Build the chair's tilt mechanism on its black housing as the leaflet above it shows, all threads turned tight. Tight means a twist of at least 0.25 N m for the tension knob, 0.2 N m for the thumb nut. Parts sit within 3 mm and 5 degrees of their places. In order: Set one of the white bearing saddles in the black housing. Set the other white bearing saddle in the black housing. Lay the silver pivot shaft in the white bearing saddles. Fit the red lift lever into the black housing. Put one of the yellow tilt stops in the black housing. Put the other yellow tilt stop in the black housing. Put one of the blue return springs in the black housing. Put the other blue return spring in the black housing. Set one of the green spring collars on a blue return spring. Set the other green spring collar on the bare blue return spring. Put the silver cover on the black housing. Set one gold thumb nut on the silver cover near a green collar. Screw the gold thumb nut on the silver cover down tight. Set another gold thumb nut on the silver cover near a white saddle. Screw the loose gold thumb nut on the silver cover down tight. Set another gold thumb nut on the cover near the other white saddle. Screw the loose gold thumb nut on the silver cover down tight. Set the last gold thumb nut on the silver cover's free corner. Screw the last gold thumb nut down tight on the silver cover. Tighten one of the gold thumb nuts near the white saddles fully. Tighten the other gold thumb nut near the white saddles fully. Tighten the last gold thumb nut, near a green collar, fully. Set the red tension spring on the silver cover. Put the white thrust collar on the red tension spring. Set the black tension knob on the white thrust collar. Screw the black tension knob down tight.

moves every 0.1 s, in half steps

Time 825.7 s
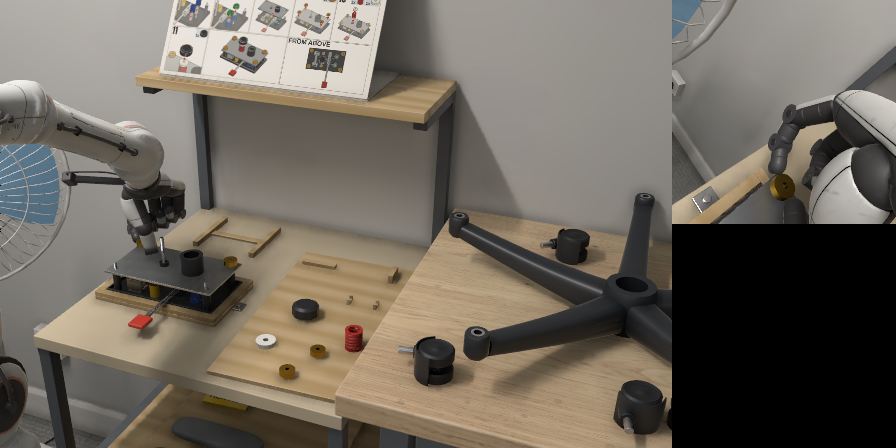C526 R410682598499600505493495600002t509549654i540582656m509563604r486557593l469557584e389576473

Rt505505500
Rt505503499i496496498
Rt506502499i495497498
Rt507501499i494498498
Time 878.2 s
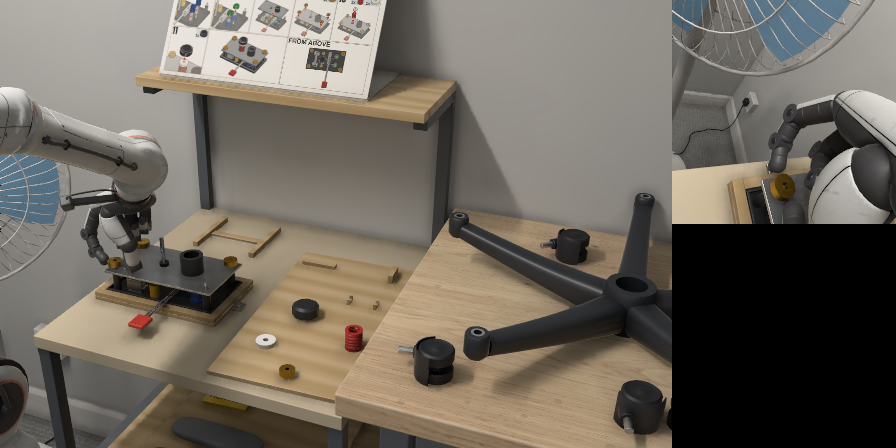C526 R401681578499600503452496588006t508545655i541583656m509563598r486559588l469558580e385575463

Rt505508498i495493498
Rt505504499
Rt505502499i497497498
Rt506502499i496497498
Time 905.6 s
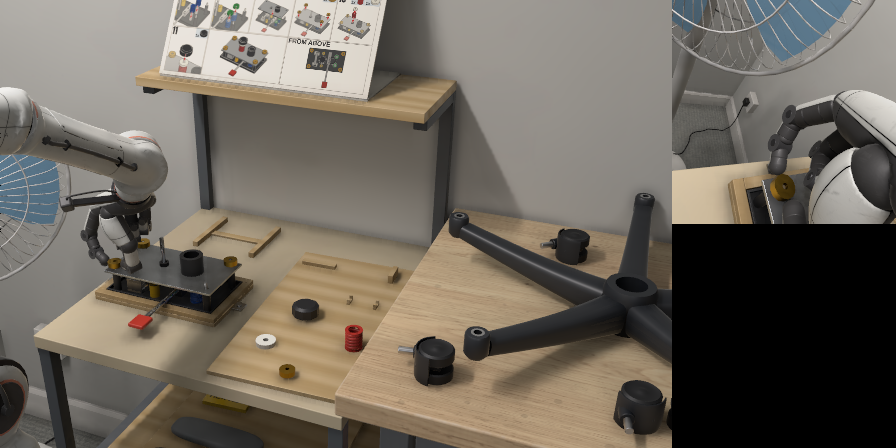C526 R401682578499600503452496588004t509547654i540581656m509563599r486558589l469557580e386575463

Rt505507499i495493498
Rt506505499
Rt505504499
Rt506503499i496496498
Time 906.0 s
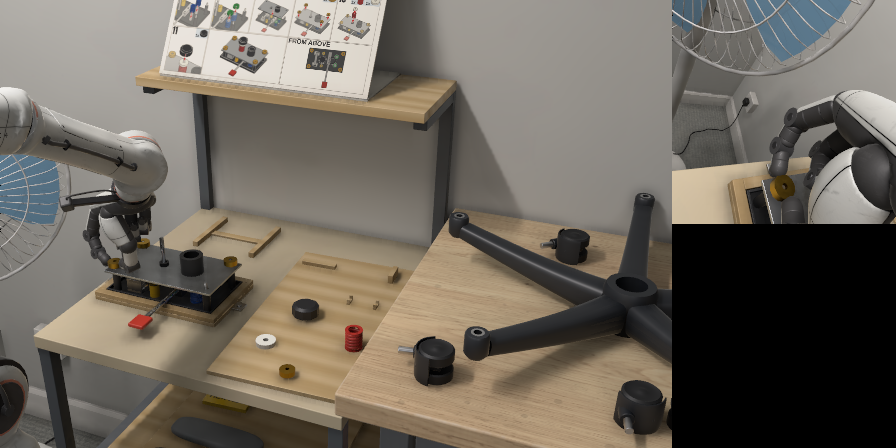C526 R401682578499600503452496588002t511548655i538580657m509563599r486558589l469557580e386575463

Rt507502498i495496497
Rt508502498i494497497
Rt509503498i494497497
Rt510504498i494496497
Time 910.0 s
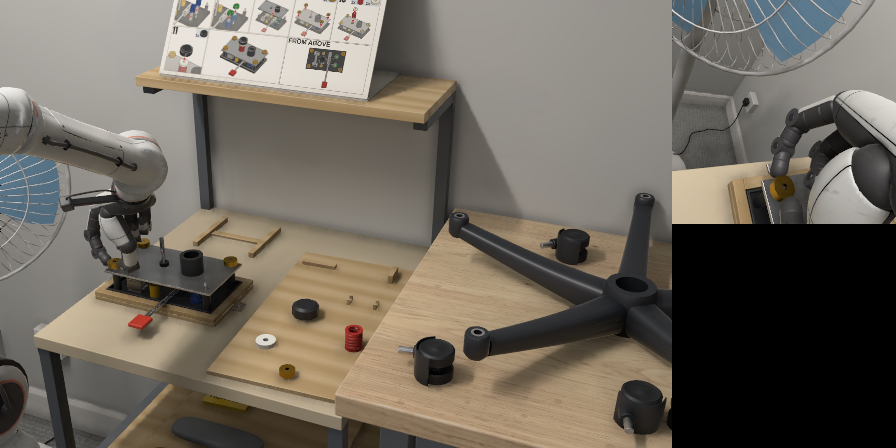C526 R401682578499600503452496588003t513547655i536581657m509563599r486558589l469557580e386575463

Rt508502498i494497497
Rt508503498i494496497
Rt508503498i494496497
Rt508504498
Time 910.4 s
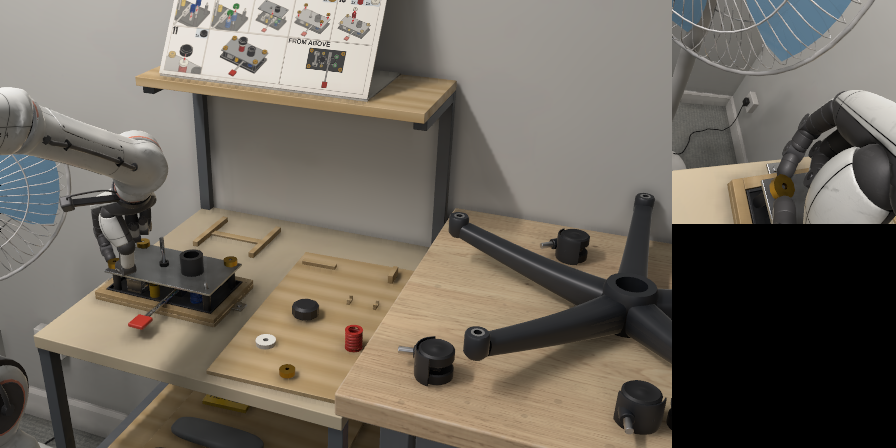C526 R401682578499600503452497588008t520544655i528584657m509563599r486558589l469557580e386575463

Ri497495497
Rt503498500i499501500
Rt501496500i499504500
Rt500495500i500504500
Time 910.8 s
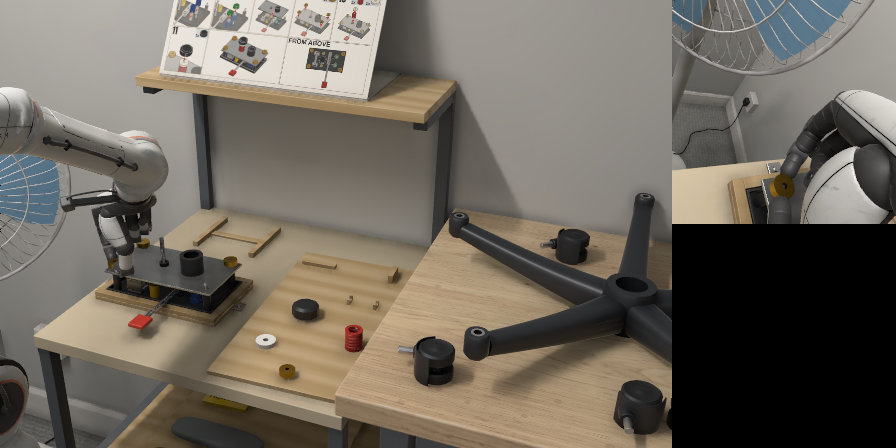C526 R401682578499600503452497588013t524541655i526587657m509563599r486558589l469557580e386575463

Rt496497500i504502500
Rt490501500i509499500
Rt487505500i513496500
Rt489506500i511495500
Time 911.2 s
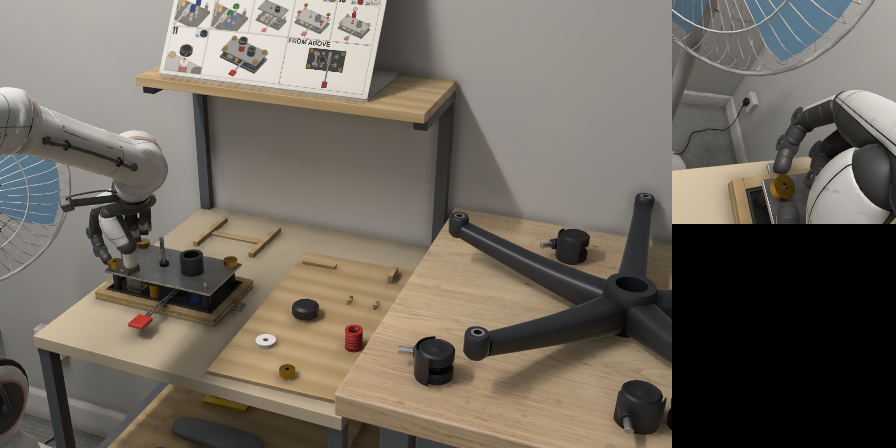C526 R401682578499600503452496588011t511542655i538585657m509563599r486558589l469557580e386575463

Rt495506500i505494499
Rt501507499i499493498
Rt505508499i495492498
Rt505505499
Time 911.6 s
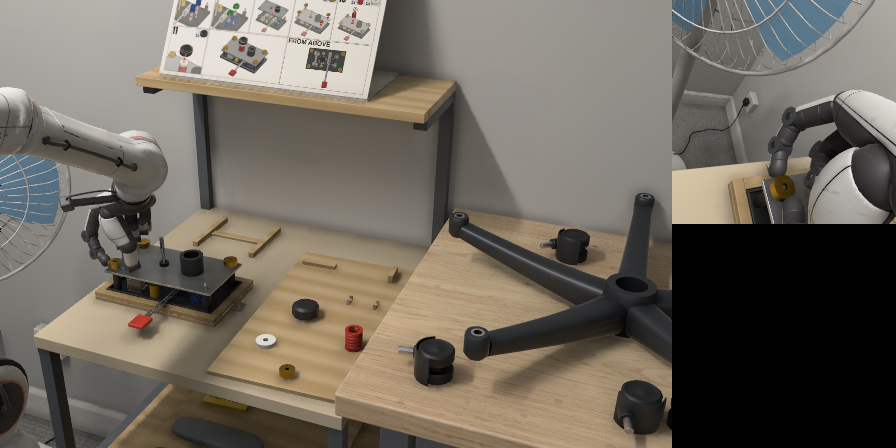C526 R401682578499600503452496588001t510549654i539579656m509563599r486558589l469557580e386575463

Rt505503499i496496498
Rt506503499i496496498
Rt506502498i495497497
Rt507502498i494497497
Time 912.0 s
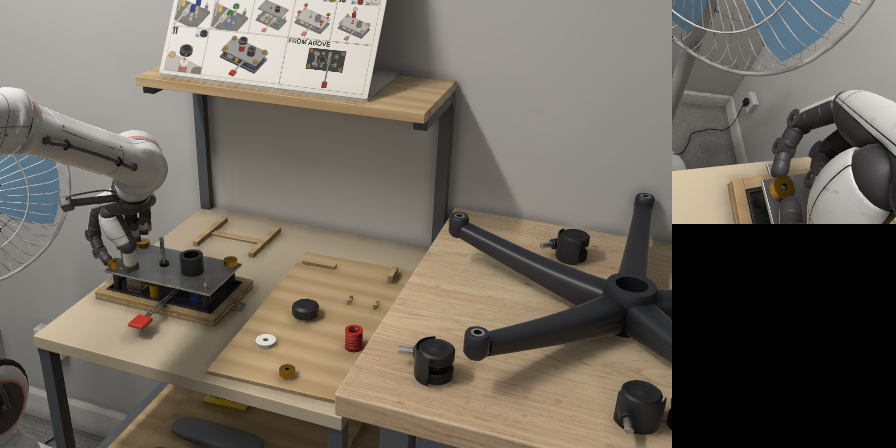C526 R401682578499600503452496588004t514547655i535581657m509563599r486558589l469557580e386575463

Rt508502498i494497497
Rt508503498i494496497
Rt508504498i495496497
Rt507505498
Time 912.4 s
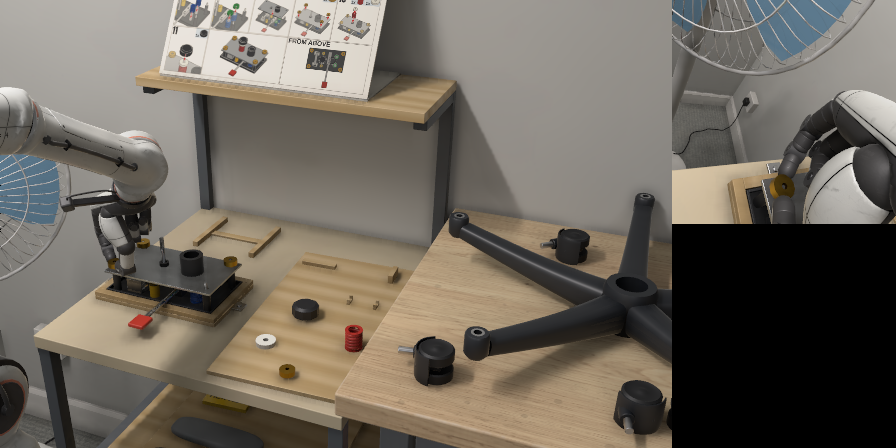C526 R401682578499600503452497588008t521544654i527584657m509563599r486558589l469557580e386575463

Rt504499500i498500500
Rt502497500i499503500
Rt501495500i499505500
Rt498496500i502503500
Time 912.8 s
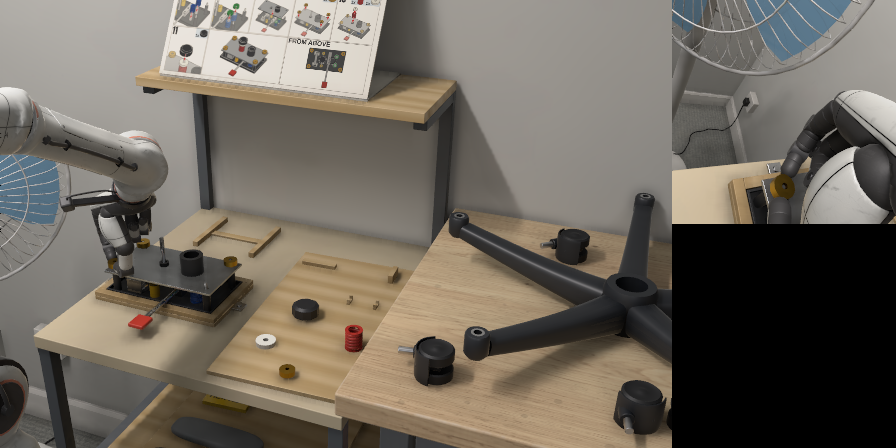C526 R401682578499600503452496588014t523540654i526588657m509563599r486558589l469557580e386575463

Rt493499500i507500500
Rt488503500i512497500
Rt487506500i512494500
Rt492507500i507494500
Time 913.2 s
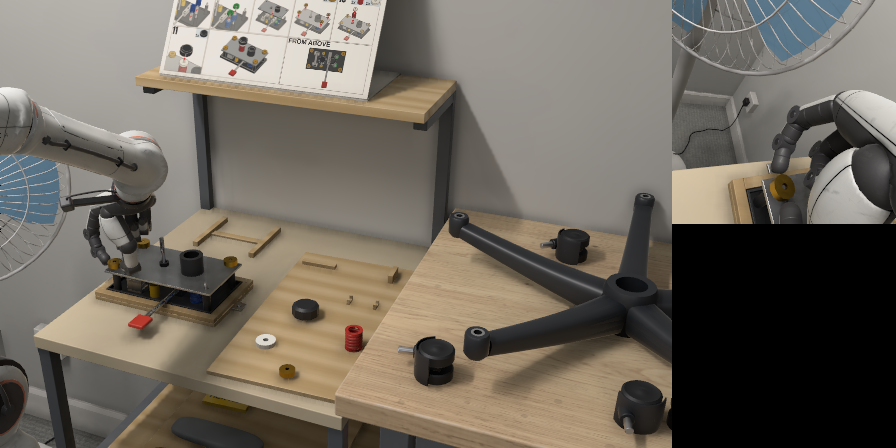C526 R401682578499600503452496588009t509543655i540584657m509563599r486558589l469557580e386575463

Rt499507500i501494499
Rt504508499i496493498
Rt505507498i495493497
Rt505504499i496495498
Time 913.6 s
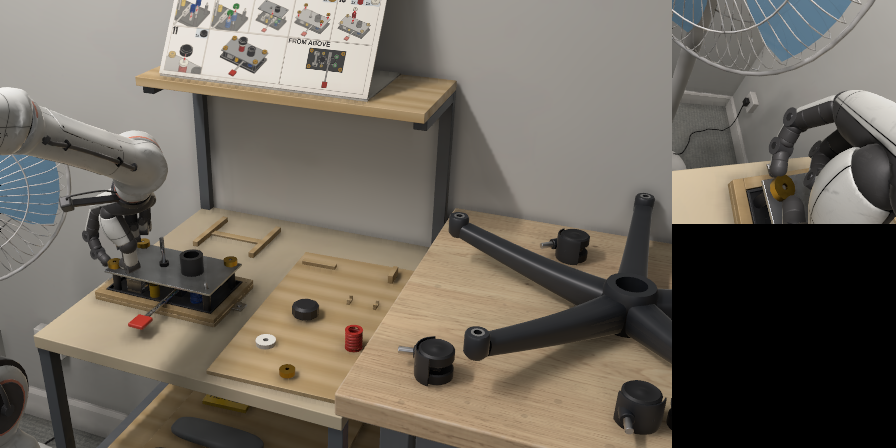C526 R401682578499600503452496588000t510549654i538579656m509563599r486558589l469557580e386575463

Rt505503499
Rt507502499i496497498
Rt507502498i494497497
Rt508502498i494497497
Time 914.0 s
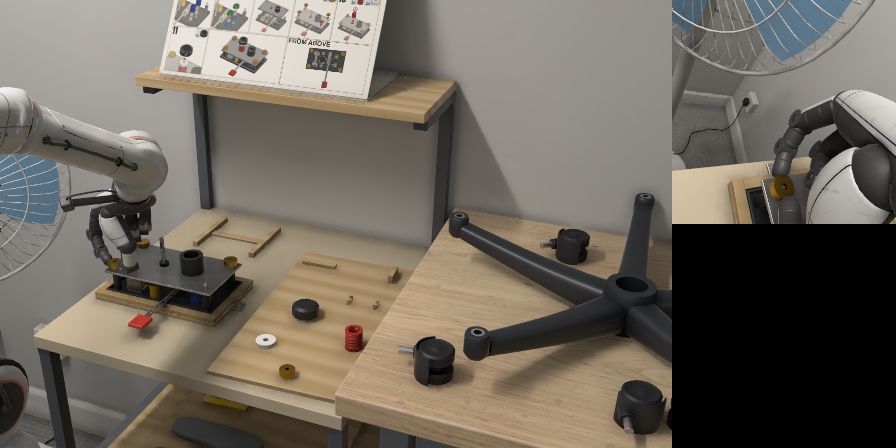C526 R401682578499600503452496588005t515546655i534582657m509563599r486558589l469557580e386575463

Rt508503498i494497497
Rt509503498i495496497
Rt508504498i495495497
Ri497495498
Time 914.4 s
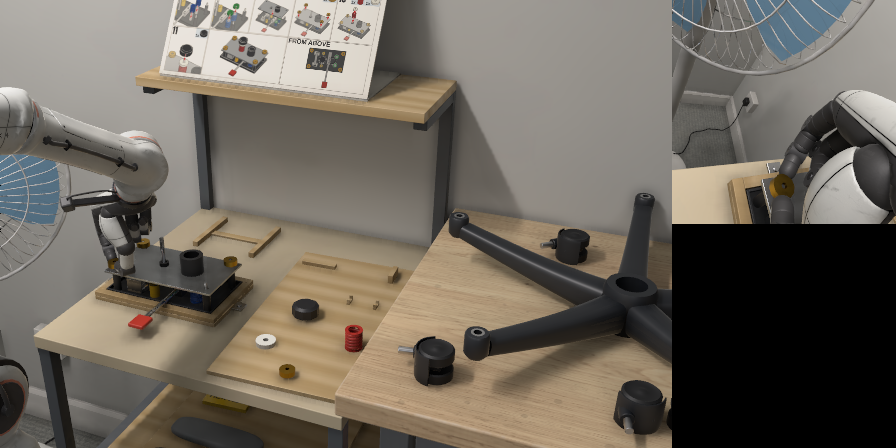C526 R401682578499600503452497588009t522544655i526584657m509563599r486558589l469557580e386575463

Rt503498500i499501500
Rt501495500i500505500
Ri501504500
Rt495498500i505502500
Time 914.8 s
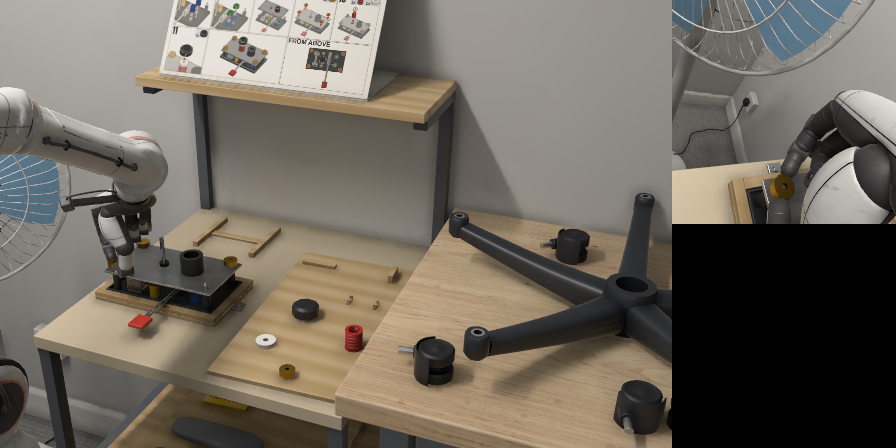C526 R401682578499600503452496588015t523539655i526588657m509563599r486558589l469557580e386575463

Rt489502500i510498500
Rt486505500i513495500
Rt489506499i509494499
Rt496506500i503494499
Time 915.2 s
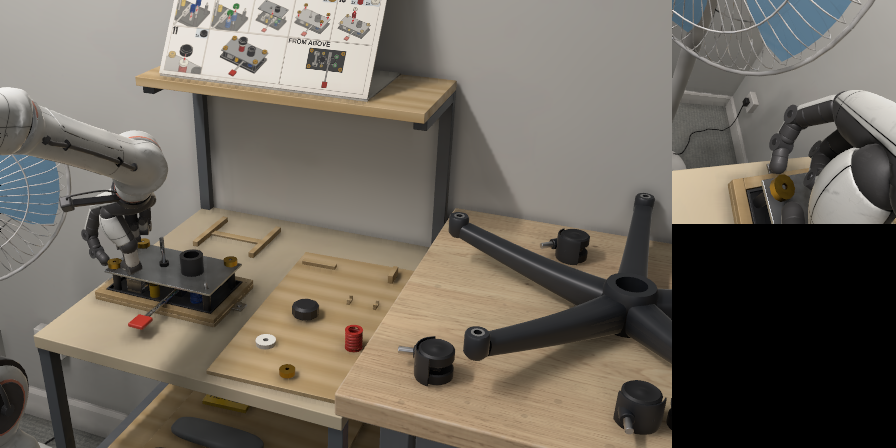C526 R401682578499600503452496588007t508544654i540583656m509563599r486558589l469557580e386575463

Rt503507499i498493498
Rt506508499i496493498
Rt506505499i496495498
Ri496496498
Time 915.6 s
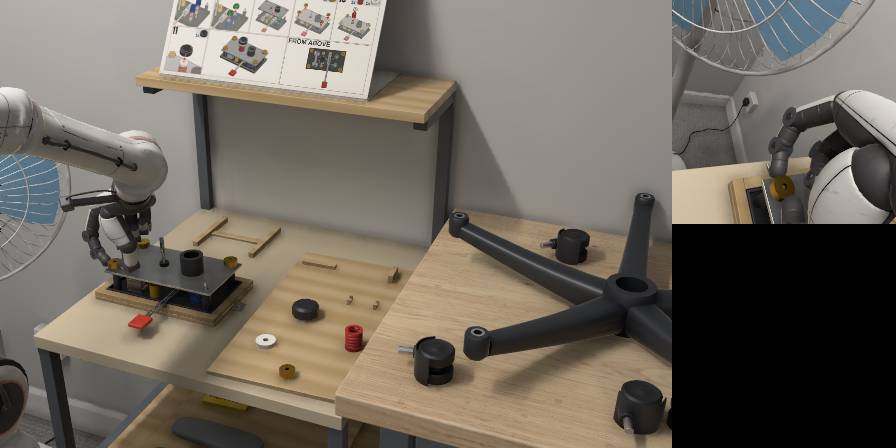C526 R401682578499600503452496588001t511549654i538579656m509563599r486558589l469557580e386575463

Rt505502499i495497498
Rt507502499i495497498
Rt508502499i495497498
Rt508502498i494497497
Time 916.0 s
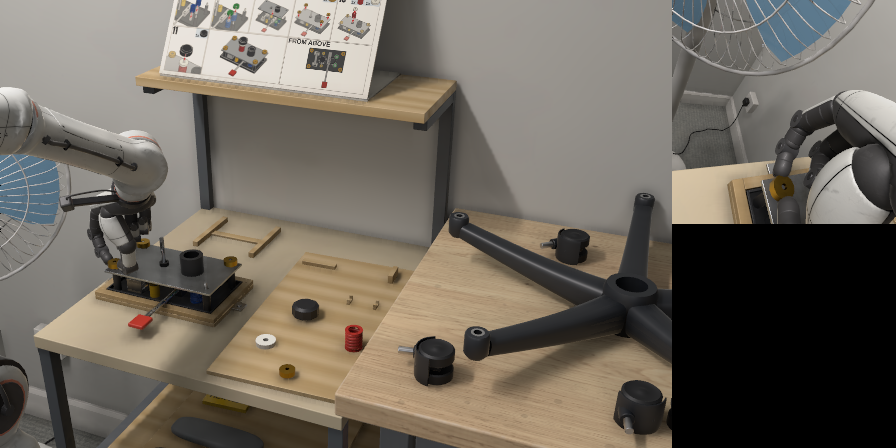C526 R401682578499600503452496588006t516546655i533582657m509563599r486558589l469557580e386575463

Rt509503498i494496497
Rt508504498i495496498
Rt507505498i497495498
Rt504499500i498501500
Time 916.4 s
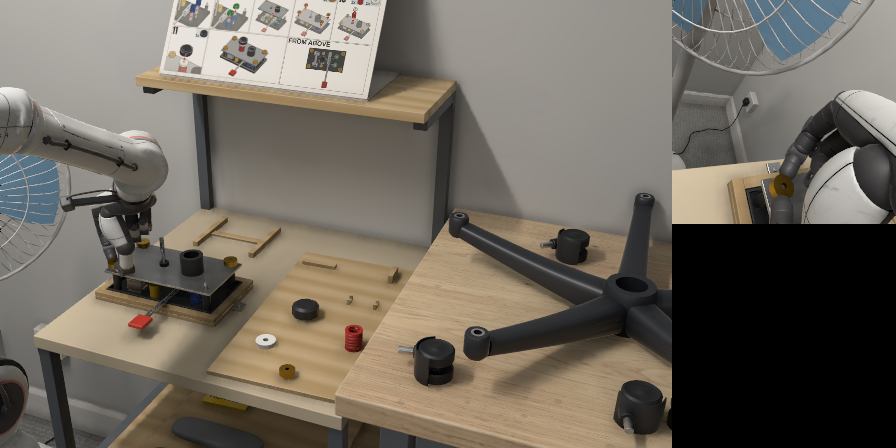C526 R401682578499600503452496588009t522543655i526584657m509563599r486558589l469557580e386575463

Rt502496500i499504500
Rt501496499i500505499
Rt497497499i503503499
Rt491500500i508500500
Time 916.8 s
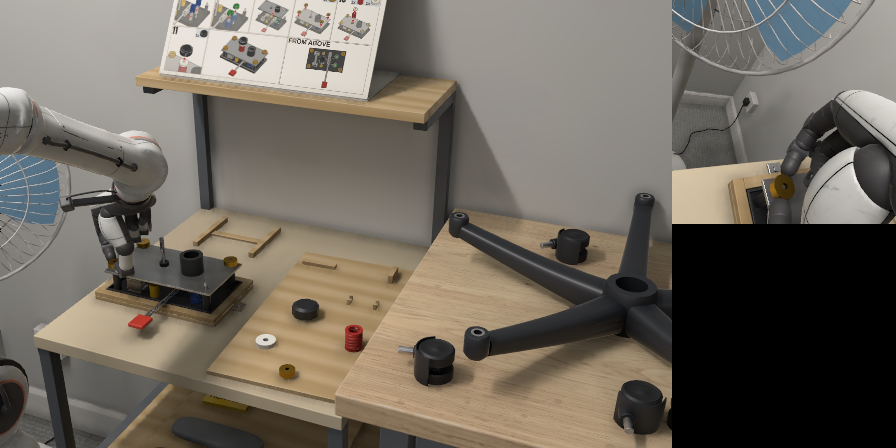C526 R401682578499600503452496588015t522539654i528589656m509563599r486558589l469557580e386575463

Rt487504500i512496500
Rt487506500i511494500
Rt493506500i506494500
Rt500507500i500493499
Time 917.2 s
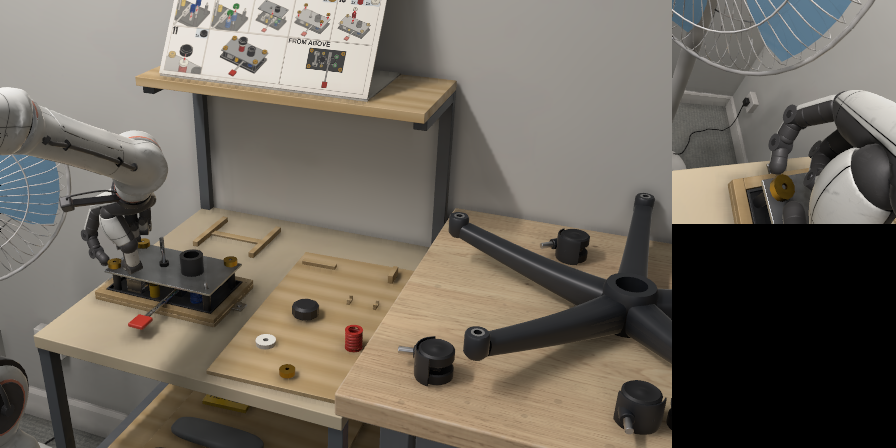C526 R401682578499600503452496588006t508546654i540582656m509563599r486558589l469557580e386575463

Rt505508499i496492498
Rt506507499i496493498
Rt505503499i496496498
Rt505502499
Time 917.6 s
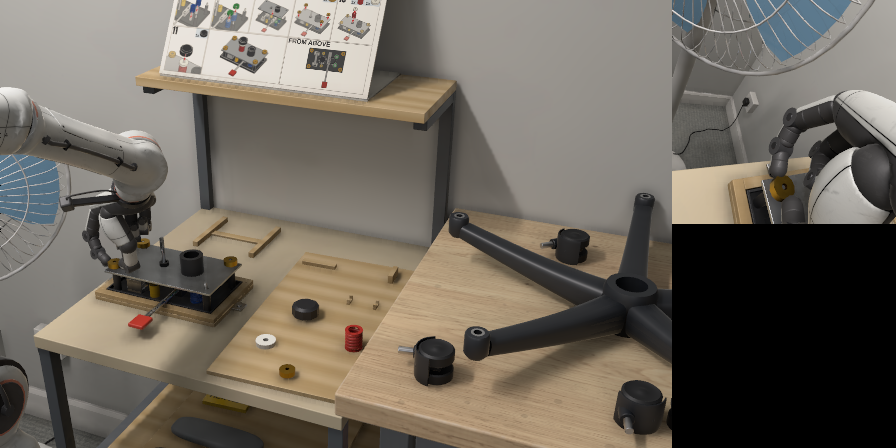C526 R401682578499600503452496588001t511549654i538579657m509563599r486558589l469557580e386575463

Rt506502499i495497498
Rt507502499i494497498
Rt509502498i494497497
Rt509503498i494497497
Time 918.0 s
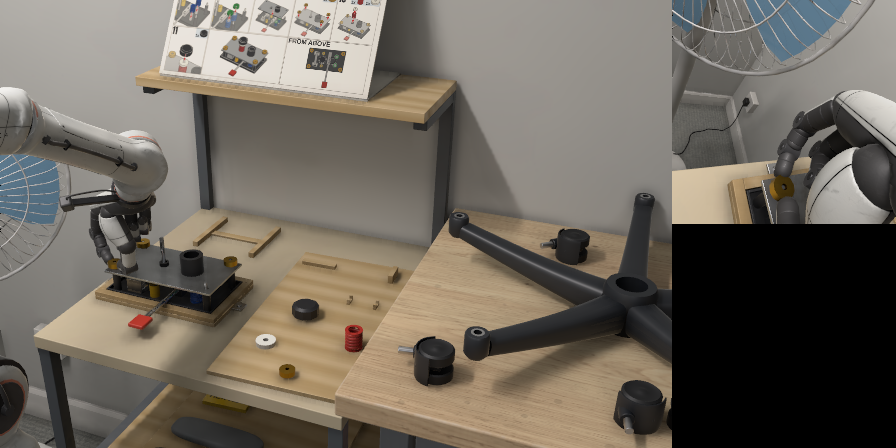C526 R401682578499600503452497588007t517545655i532583657m509563599r486558589l469557580e386575463

Rt509504498i495496497
Rt508505498i496495497
hold
Rt503498500i499502500
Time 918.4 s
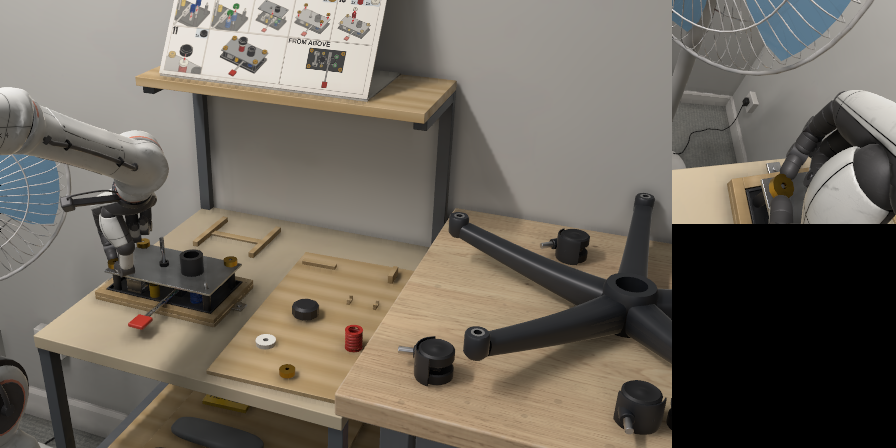C526 R401682578499600503452497588009t523543655i526584657m509563599r486558589l469557580e386575463

Rt501495500i500505500
Rt499496500i501504500
Rt494498500i506501500
Rt489502500i511497500
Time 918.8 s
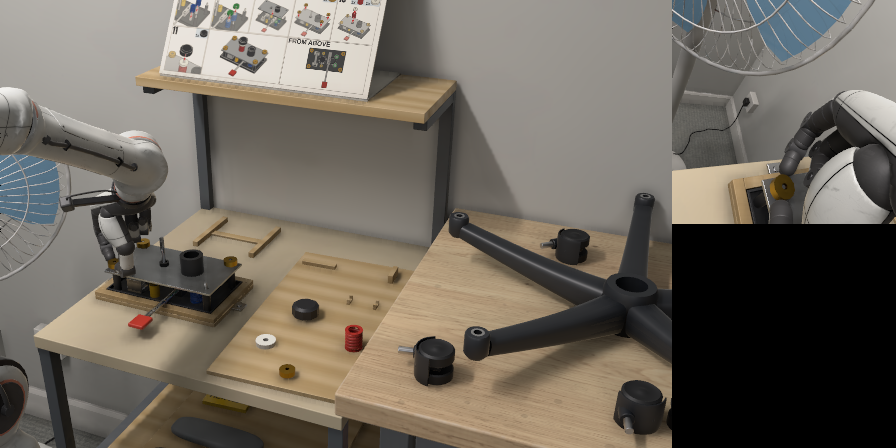C526 R401682578499600503452496588015t519539655i530588657m509563599r486558589l469557580e386575463

Rt487506500i513495500
Rt490507499i508494499
Rt497507499i502494499
Rt503507499i497493498
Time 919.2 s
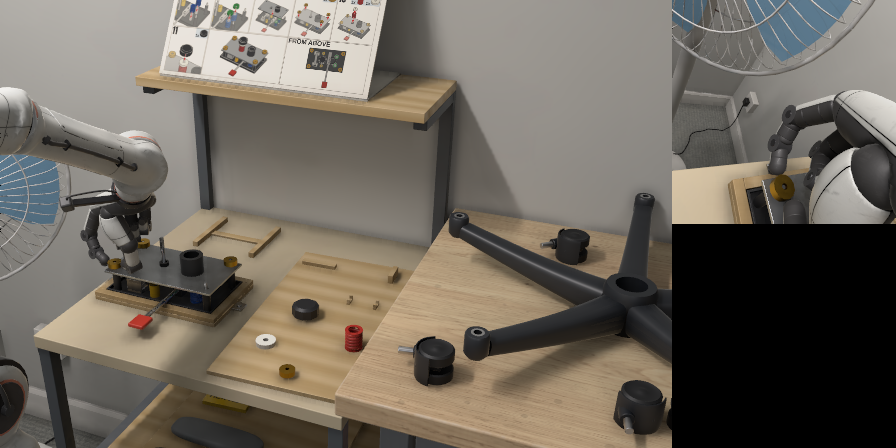C526 R401682578499600503452496588003t508547654i540580656m509563599r486558589l469557580e386575463

Rt505507499i495493498
Rt505504499
Rt505503499i496496498
Rt506502499i496497498
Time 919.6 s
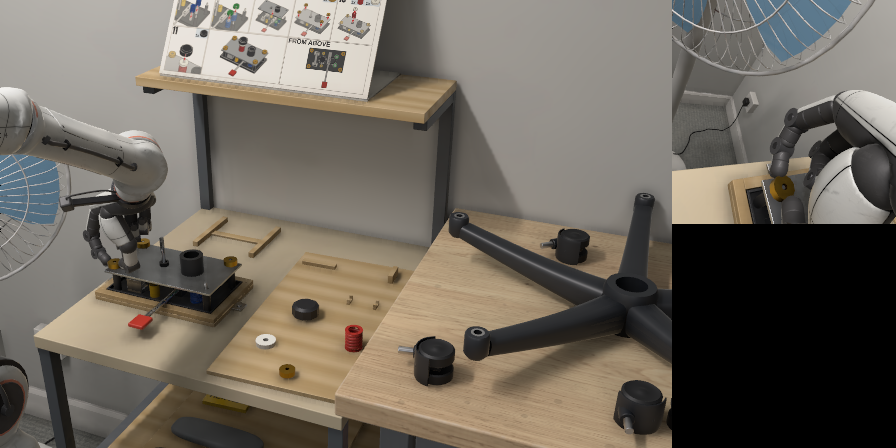C526 R401682578499600503452496588002t511549654i537580657m509563599r486558589l469557580e386575463

Rt507502499i495497498
Rt508502499i494497498
Rt509502498i494497497
Rt509503498i494496497
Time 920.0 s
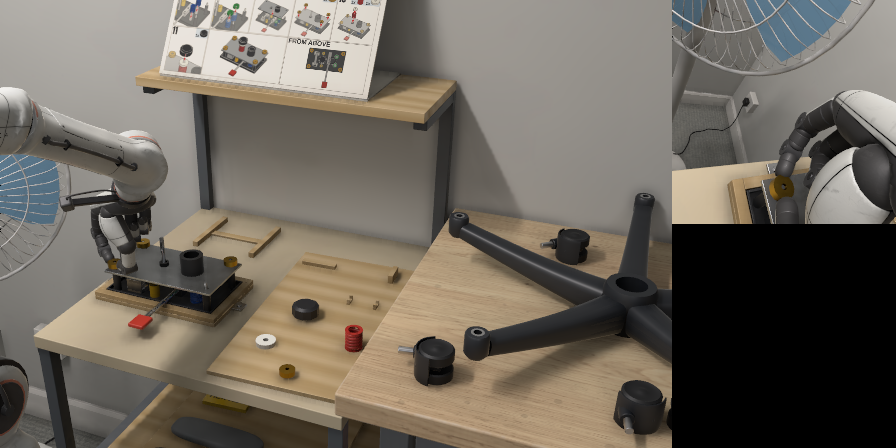C526 R401682578499600503452496588008t517544655i530583657m509563599r486558589l469557580e386575463

Rt509504498
Rt507505498i497495497
Rt503499500i498501500
Rt502496500i500504500
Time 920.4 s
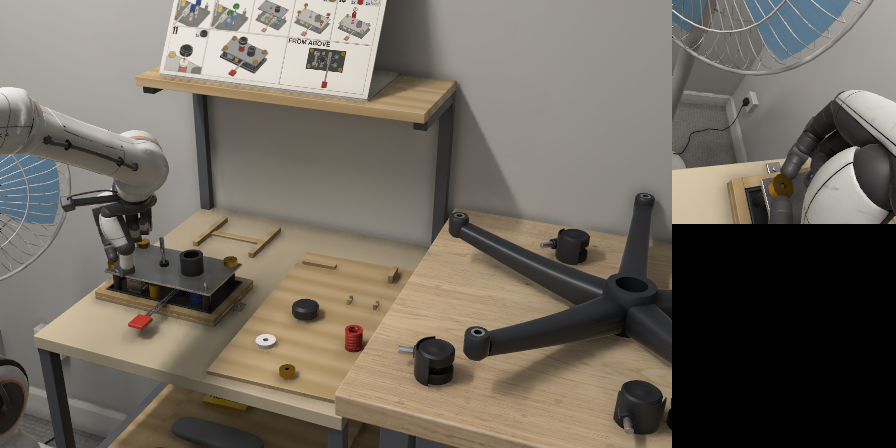C526 R401682578499600503452497588011t523542655i525585657m509563599r486558589l469557580e386575463

Rt501496500i501504500
Rt496497500i504502500
Rt490501500i509499500
Rt487505500i513496500
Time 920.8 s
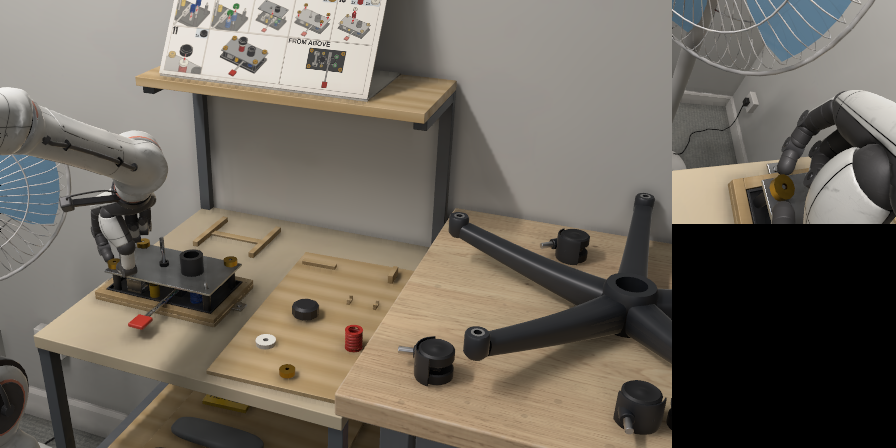C526 R401682578499600503452496588014t516540655i533587657m509563599r486558589l469557580e386575463

Rt489506500i511494500
Rt495506500i505494499
Rt501507499i498493498
Rt505508499i495493498
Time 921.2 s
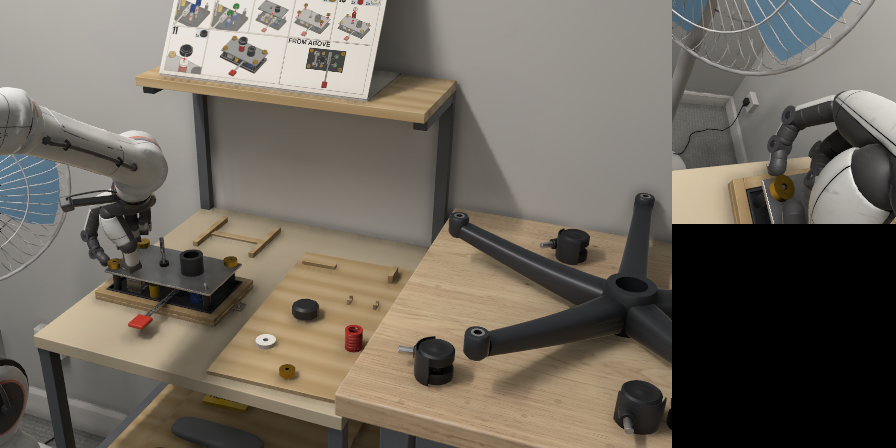C526 R401682578499600503452496588002t510548654i539580656m509563599r486558589l469557580e386575463

Rt506506499
Rt505504499i496495498
Rt506503499i496496498
Rt507502498i495496497
